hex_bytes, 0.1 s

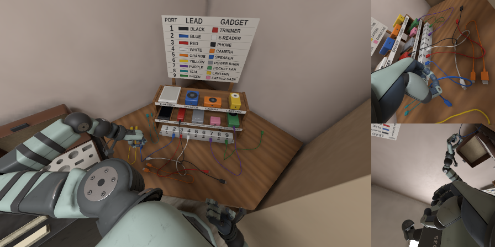R 110 457 63, 7 -99 10, -88 -1 48, 14, tips 15 21 91, 14 58 92, 6 36 62, -9 34 55. L -219 548 327, 1 100 -1, -91 0 -42, 0, tips 15 -33 91, 16 -43 92, 6 -37 53, -8 -36 47. Base. Head 40 49. Camera 1469, 0 76 65, 100 0 0

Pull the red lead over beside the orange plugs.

800800800800800800D3780080080080080080080080080080080080085E84C8937F080A84FFFF800800800800800800800800800800800800800800800800800
